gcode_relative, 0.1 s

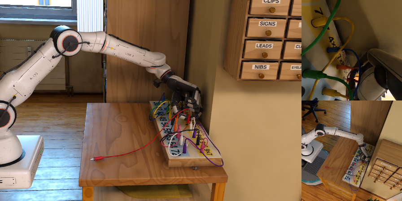R 789 109 838, -2 -68 -74, 100 -3 0, 0, tips 23 54 154, 28 79 157, 10 64 89, -14 61 79, -31 59 72. Base. Camera 454 -1249 1438, 12 93 -35, 99 -11 5

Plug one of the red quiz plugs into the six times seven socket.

G91 G1 X-0.5 Y-0.2 Z-1.1
